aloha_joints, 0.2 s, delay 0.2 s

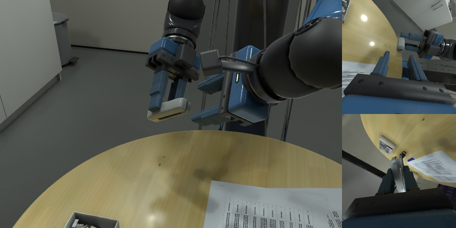R joints -13 -6 120 -12 -59 -31, 558 -147 148, 82 1 -57, -41 71 -58, 27. L joints -13 55 37 49 -108 125, 603 -65 196, -44 -64 -64, -82 -1 57, 46. Torso joints 623. Camera 1100 6 499, -81 -21 -54, -25 97 0
[-0.219, 0.957, 0.637, 0.850, -1.879, 2.173, 0.49, -0.226, -0.113, 2.091, -0.208, -1.033, -0.547, 0.29, 0.623]

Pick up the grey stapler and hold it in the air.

[-0.261, 0.895, 0.679, 0.853, -1.834, 2.186, 0.49, -0.225, -0.113, 2.092, -0.208, -1.033, -0.547, 0.23, 0.623]
